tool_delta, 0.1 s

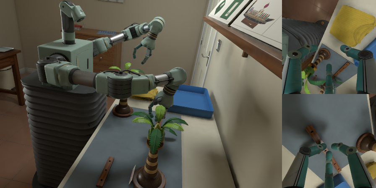R 126 530 855, -28 96 5, -34 -15 93, 15, tips 0 -16 147, 14 8 146, -13 8 146. L 36 358 1260, -33 94 -3, 63 25 73, 70, tips 0 43 146, 37 -21 147, -37 -21 146. Base. Camera 648, 4 43 90, 100 -10 0

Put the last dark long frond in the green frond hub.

R489491528500499501501t500500500i500500500m500500501 L500500500500500500501t500500500i500500500m499500500 B500500500
